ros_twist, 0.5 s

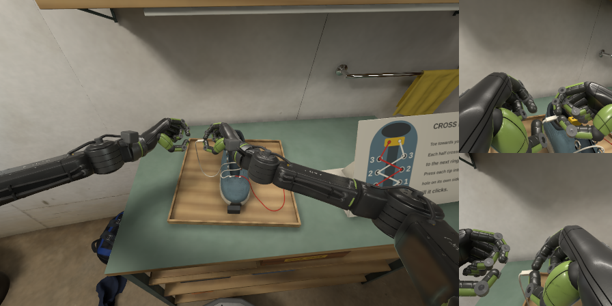R 548 91 181, 26 84 -47, 93 -8 36, 0, tips 17 37 107, 19 52 109, 7 45 63, -11 43 56, -22 42 51. L 536 129 193, 23 -79 -58, -93 0 -36, 3, tips 17 -34 106, 18 -60 108, 6 -43 74, -10 -40 66, -22 -39 59. Base. Camera 104 2 572, 71 1 -71, 2 -100 0

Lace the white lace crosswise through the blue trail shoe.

right_twist: {linear: {x: 0.000, y: 0.001, z: 0.000}, angular: {x: 0.01, y: 0.00, z: 0.00}}
right_gripper: {position: 0.000}
right_thumb: {thumb_x: -0.002, thumb_y: -0.015, thumb_z: 0.011}
right_index: {index_x: -0.003, index_y: 0.013, index_z: 0.011}
right_middle: {middle_x: 0.000, middle_y: 0.000, middle_z: 0.000}
right_ring: {ring_x: 0.000, ring_y: 0.000, ring_z: 0.000}
right_little: {little_x: 0.000, little_y: 0.000, little_z: 0.000}
left_twist: {linear: {x: 0.014, y: -0.022, z: -0.023}, angular: {x: 0.00, y: -0.01, z: -0.01}}
left_gripper: {position: 0.003}
left_thumb: {thumb_x: 0.000, thumb_y: 0.000, thumb_z: 0.000}
left_index: {index_x: 0.000, index_y: 0.000, index_z: 0.000}
left_middle: {middle_x: 0.000, middle_y: 0.000, middle_z: 0.000}
left_ring: {ring_x: 0.000, ring_y: 0.000, ring_z: 0.000}
left_little: {little_x: 0.000, little_y: 0.000, little_z: 0.000}
cmd_vel: {linear: {x: 0.000, y: 0.000}, angular: {z: 0.000}}
